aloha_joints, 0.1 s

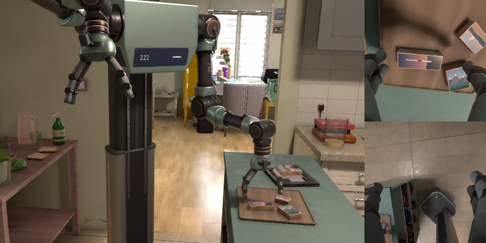R joints -1 114 135 -93 65 4, 418 -374 472, 31 -12 -94, -67 -73 -13, 126, tips 0 -75 146, 12 74 147, -12 74 147. L joints -4 2 94 0 -86 -123, 411 260 66, 6 4 -100, 55 83 7, 114, tips 0 66 145, 12 -65 147, -12 -65 147. Torso joints 921. Base. Camera 1240 -736 619, -78 58 -23, 59 80 3
[-0.065, 0.043, 1.639, 0.003, -1.509, -2.154, 0.90, 0.000, 0.066, 0.145, 0.012, -0.065, 0.147, -0.012, -0.065, 0.147, -0.014, 1.986, 2.363, -1.617, 1.140, 0.067, 1.00, 0.000, -0.075, 0.146, 0.012, 0.074, 0.147, -0.012, 0.074, 0.147, 0.921, 0.000, 0.000, 0.000]

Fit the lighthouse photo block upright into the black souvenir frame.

[0.002, 0.026, 1.541, 0.022, -1.536, -2.219, 0.90, 0.000, 0.066, 0.145, 0.012, -0.065, 0.147, -0.012, -0.065, 0.147, -0.010, 1.980, 2.366, -1.619, 1.146, 0.068, 1.00, 0.000, -0.075, 0.146, 0.012, 0.074, 0.147, -0.012, 0.074, 0.147, 0.921, 0.000, 0.000, 0.000]
